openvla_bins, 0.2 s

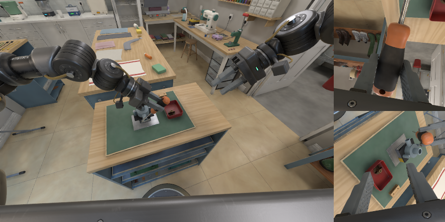R 188 -85 395, -66 52 54, -75 -40 -53, 50. L -26 -26 453, 75 41 53, -4 -77 64, 33. Base. Head -2 50. Camera 568, 0 -65 -76

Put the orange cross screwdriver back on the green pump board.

128 128 128 128 128 128 115 128 128 128 128 128 128 0 128 128 115 128 128
